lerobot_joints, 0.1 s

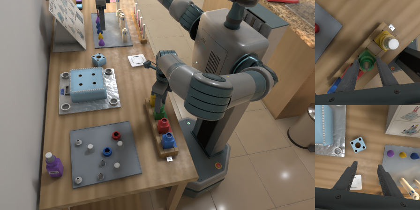R joints 124 79 -104 112 -77 105 -130, 458 -498 1067, 0 0 -100, -26 -96 0, 56. L joints 117 20 -110 135 102 -65 56, 381 49 960, 0 0 -100, -79 -62 0, 47. Torso joints 659. Base. Camera 768 632 1767, -35 -55 -75, -89 45 9
{"right_j1.pos": 124.2, "right_j2.pos": 78.7, "right_j3.pos": -104.2, "right_j4.pos": 112.5, "right_j5.pos": -76.7, "right_j6.pos": 105.0, "right_j7.pos": -130.0, "right_grip.pos": 44, "left_j1.pos": 117.4, "left_j2.pos": 19.5, "left_j3.pos": -110.2, "left_j4.pos": 135.0, "left_j5.pos": 102.1, "left_j6.pos": -65.0, "left_j7.pos": 56.5, "left_grip.pos": 37, "t1.pos": 659.2, "forward.pos": 0.0, "left.pos": 0.0, "turn_left.pos": 0.0}

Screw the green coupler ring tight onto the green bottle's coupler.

{"right_j1.pos": 124.2, "right_j2.pos": 78.7, "right_j3.pos": -104.2, "right_j4.pos": 112.5, "right_j5.pos": -76.6, "right_j6.pos": 105.1, "right_j7.pos": -130.0, "right_grip.pos": 44, "left_j1.pos": 120.1, "left_j2.pos": 18.6, "left_j3.pos": -112.9, "left_j4.pos": 135.1, "left_j5.pos": 103.1, "left_j6.pos": -61.9, "left_j7.pos": 89.1, "left_grip.pos": 37, "t1.pos": 658.9, "forward.pos": 0.0, "left.pos": 0.0, "turn_left.pos": 0.0}
